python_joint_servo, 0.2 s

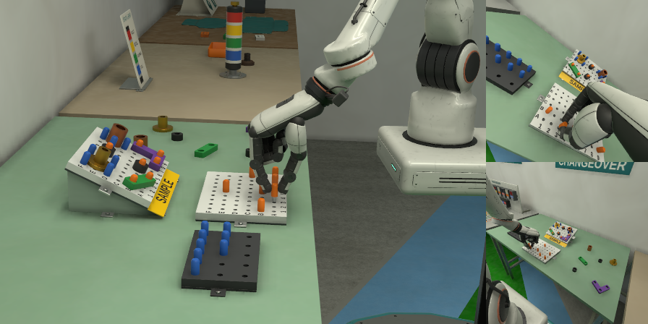R joints -46 9 130 -71 40 94, 465 285 57, -1 -1 -100, 99 -15 -1, 1, tips 20 50 176, 23 81 178, 9 64 89, -14 61 79, -31 60 72. Torso joints 470. Camera 595 1799 591, -4 -95 -31, -100 3 3
arm.servo_j([-0.807, 0.157, 2.267, -1.239, 0.690, 1.647])
arm.gripper.move(0.001)
arm.move_thumb(0.020, 0.050, 0.176)
arm.move_index(0.023, 0.081, 0.178)
arm.move_middle(0.009, 0.064, 0.089)
arm.move_ring(-0.014, 0.061, 0.079)
arm.move_little(-0.031, 0.060, 0.072)
torso.move(0.470)

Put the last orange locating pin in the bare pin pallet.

arm.servo_j([-0.807, 0.165, 2.269, -1.253, 0.685, 1.666])
arm.gripper.move(0.000)
arm.move_thumb(0.020, 0.058, 0.174)
arm.move_index(0.024, 0.073, 0.175)
arm.move_ring(-0.014, 0.061, 0.080)
